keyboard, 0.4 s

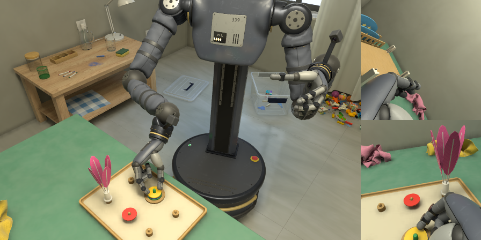R -82 651 537, 26 75 -61, -92 0 -39, 11, tips 15 29 124, 15 66 125, 6 44 68, -10 42 60, -22 40 55. L 253 360 592, -96 -4 -27, -27 -6 96, 96, tips 15 12 123, 21 -106 124, 4 -106 125, -13 -107 122, -28 -104 102. Camera 1446, 0 61 80, 100 1 0

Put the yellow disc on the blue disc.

R> f1 z15 thumb 0 -13 1 index 0 12 1 middle 0 1 2 ring 0 -2 4 little -1 0 3
